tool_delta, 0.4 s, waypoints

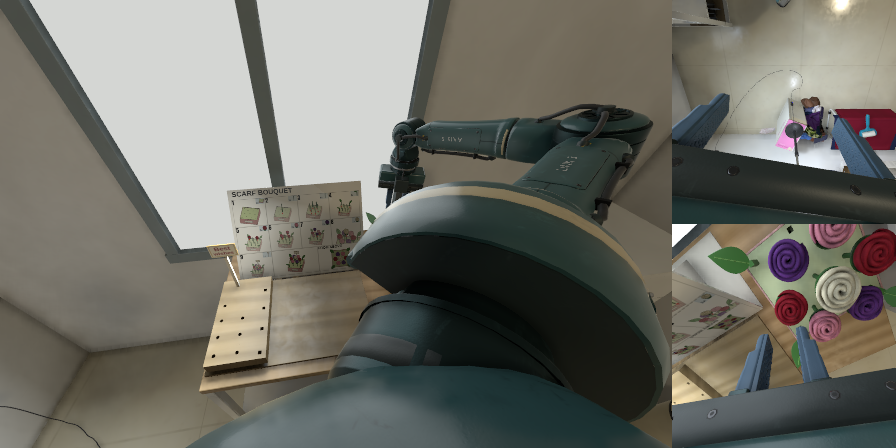R 168 399 548, 0 100 1, 98 0 -18, 27. L -385 234 -236, 1 100 0, -8 0 -100, 110. Base. Head -57 40. Camera 654, 0 64 77, 100 0 0

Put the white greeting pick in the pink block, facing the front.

R460409495500499452497 L500500500 B500500500
